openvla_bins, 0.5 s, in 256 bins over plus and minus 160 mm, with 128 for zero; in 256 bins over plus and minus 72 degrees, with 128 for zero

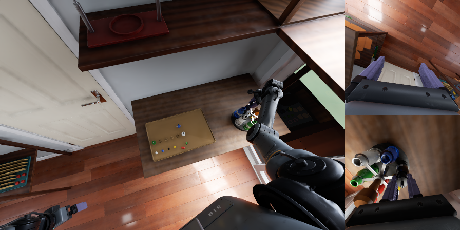R 579 -79 908, 0 41 91, -1 -91 41, 27. L -447 438 559, 0 41 91, -85 47 -22, 94. Base. Head -31 66. Camera 942, 0 -41 -91

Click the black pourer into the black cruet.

128 130 133 128 128 128 107 128 128 128 128 128 128 255 128 128 128 128 128
